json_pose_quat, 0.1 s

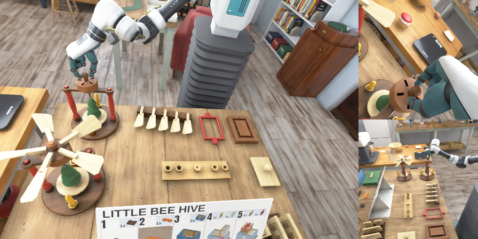R 489 -571 263, 1 -1 -100, 49 -87 1, 12, tips 16 28 124, 16 65 125, 7 45 63, -10 43 56, -22 42 51. Base. Camera 1049 -298 714, -67 11 -74, -2 99 17
{"arm": {"position": [0.489, -0.571, 0.263], "rotation": [0.006, 0.968, 0.251, 0.002], "gripper": 0.012, "thumb": [0.016, 0.028, 0.124], "index": [0.016, 0.065, 0.125], "middle": [0.007, 0.045, 0.063], "ring": [-0.010, 0.043, 0.056], "little": [-0.022, 0.042, 0.051]}, "base": [0.000, 0.000, 0.000]}

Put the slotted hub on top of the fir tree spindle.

{"arm": {"gripper": 0.019, "thumb": [0.015, 0.023, 0.124], "index": [0.015, 0.071, 0.125], "middle": [0.007, 0.043, 0.070], "ring": [-0.010, 0.042, 0.060], "little": [-0.022, 0.041, 0.054]}}
